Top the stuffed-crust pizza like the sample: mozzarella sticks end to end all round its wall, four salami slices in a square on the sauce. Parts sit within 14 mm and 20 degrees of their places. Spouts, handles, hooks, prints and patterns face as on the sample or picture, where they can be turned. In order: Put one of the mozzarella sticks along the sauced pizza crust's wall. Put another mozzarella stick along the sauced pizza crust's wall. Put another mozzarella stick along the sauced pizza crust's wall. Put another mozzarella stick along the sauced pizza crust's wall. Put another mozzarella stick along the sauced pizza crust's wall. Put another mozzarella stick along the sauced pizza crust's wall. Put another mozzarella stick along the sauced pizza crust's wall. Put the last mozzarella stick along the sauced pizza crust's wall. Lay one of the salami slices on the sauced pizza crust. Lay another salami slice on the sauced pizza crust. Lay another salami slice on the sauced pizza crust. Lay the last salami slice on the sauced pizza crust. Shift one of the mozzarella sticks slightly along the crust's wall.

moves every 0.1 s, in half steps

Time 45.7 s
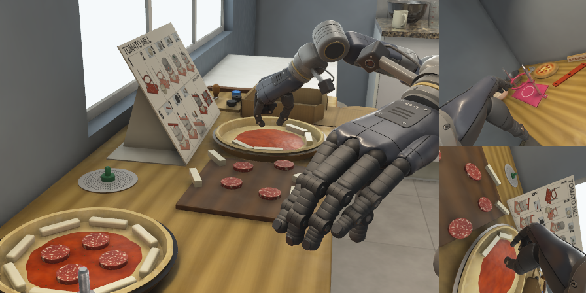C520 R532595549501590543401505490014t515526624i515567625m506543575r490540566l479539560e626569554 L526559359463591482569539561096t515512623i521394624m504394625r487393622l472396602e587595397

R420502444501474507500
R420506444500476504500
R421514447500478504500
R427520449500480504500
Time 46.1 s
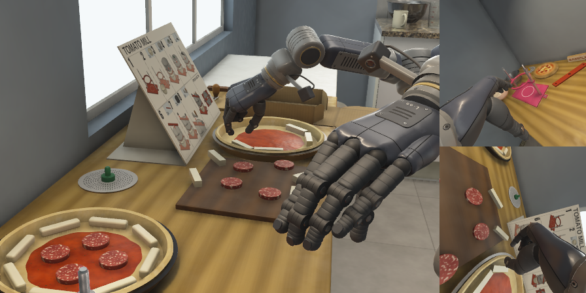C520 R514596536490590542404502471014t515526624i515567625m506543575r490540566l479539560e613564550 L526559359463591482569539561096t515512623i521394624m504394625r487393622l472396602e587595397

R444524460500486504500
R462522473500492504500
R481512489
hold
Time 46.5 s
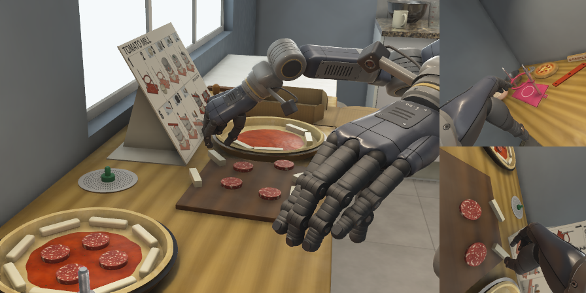C520 R502601528484590541407500463014t515526624i515567625m506543575r490540566l479539560e606564545 L526560359463591483569539561096t515512623i521394624m504394625r487393622l472396602e587595397

R502500501
hold
R504502502
R501520507
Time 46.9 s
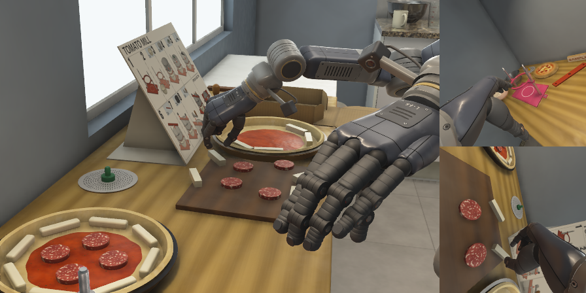C520 R502601528483590541407500463014t515526624i515567625m506543575r490540566l479539560e606564545 L526559359463591483569539561096t515512623i521394624m504394625r487393622l472396602e587595397

R499538511
R500540509
R501528503e501504498
R502514501
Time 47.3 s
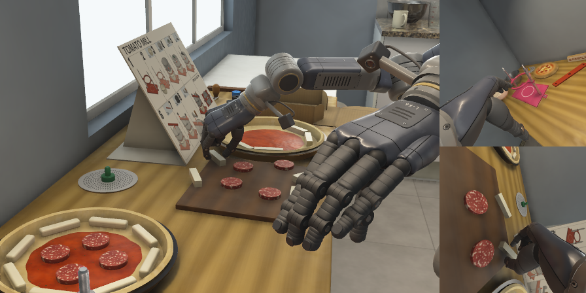C520 R501609530483590541407500463014t515526624i515567625m506543575r490540566l479539560e607566544 L526559359463591483569539561096t515512623i521394624m504394625r487393622l472396602e587595397

hold
Rt500501500
Rt501505499i501496499m500500498r500500499l500500499
Rt501504499m500500497r500500497l501500497
Rm500500497
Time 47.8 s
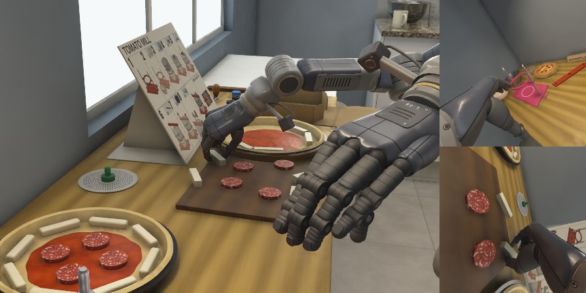C520 R501609530483590541407500463009t515530623i516565624m506543572r490540564l479539558e607566544 L526559359463591483569539561096t515512623i521394624m504394625r487393622l472396602e587595397

R503500499i500499500m500500497r500500497
Rm500500497r500501498l500501498
R503496499r500501498
R502476501t500499501
R502452505500502500500i500501501
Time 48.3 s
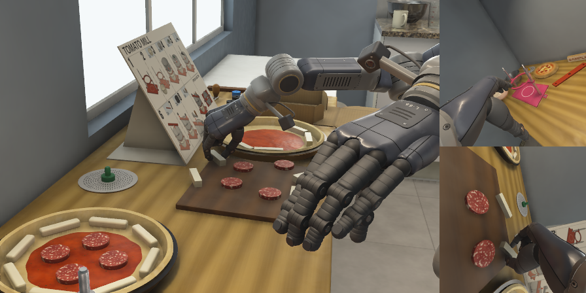C520 R501608530484590541407500463009t515530623i516564624m506543569r490541561l479540555e607565545 L526560359463591483569539561096t515512623i521394624m504394625r487393622l472396602e587595397

R508436529498512504500m500500501r500500501l500500501
R517436553497522505500t500502501i499500501m500500505r500499505l500499504
R521456572499528506500t500504500i500496500
R521480581501532507500t500505500i500495500e521498517
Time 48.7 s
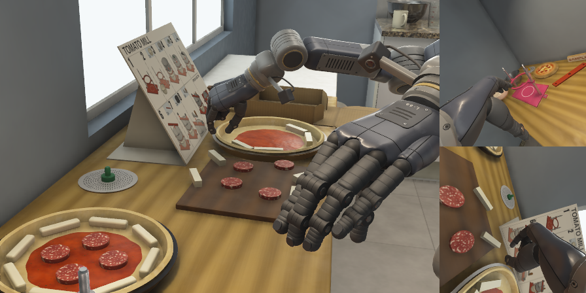C520 R503596538486590542404497474009t515530624i515565626m506543572r490540564l479539558e609563549 L526560359463591483569539561096t515512623i521394624m504394625r487393622l472396602e587595397

R515494556500522504500t500505500i501494500
Rt500501500i500499500
R503500499500502500500t500501499i500498499m500500499r500500499
Rt500500499m500501500r499500500
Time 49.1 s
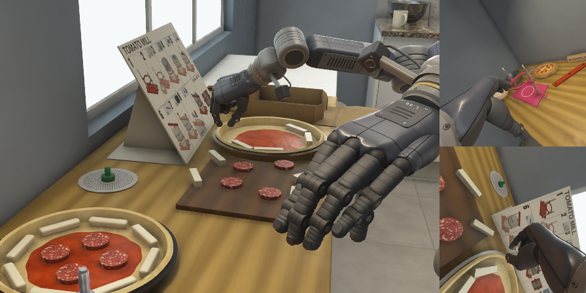C520 R506595548489589543401494486002t515535624i516560625m506543574r490540566l479539559e611563550 L526559359463591483569539561096t515512623i521394624m504394625r487393622l472396602e587595397

Rt500501500i500498500m500500499r500500499
Rl500500499
Rm500500499r500500499
R502500496500498500500
